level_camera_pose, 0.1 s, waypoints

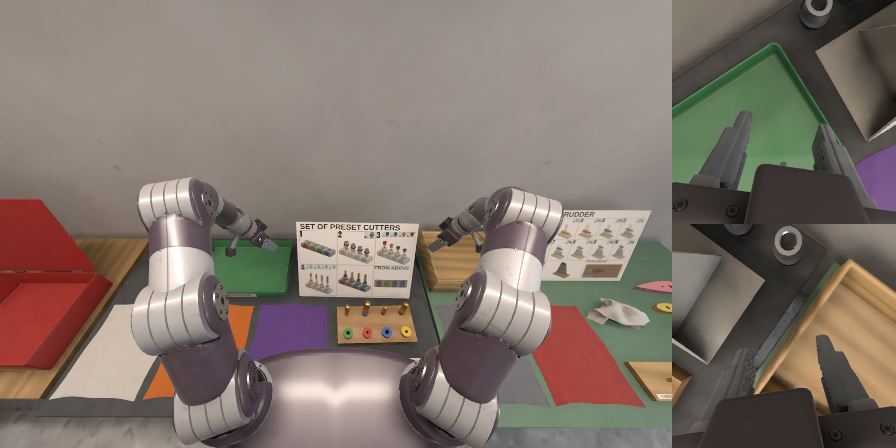R 371 660 497, -21 95 22, 71 0 71, 58. L -252 666 501, 25 93 27, 73 0 -68, 58. Base. Head 0 48. Camera 834, 0 75 67, 100 0 0
R593665374479595522571500571058 L437666375525593527573500432058 B500500500 E500500

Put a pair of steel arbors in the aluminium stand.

R593665374479595522571499571058 L437666375525593527573500431058 B538500500 E503499
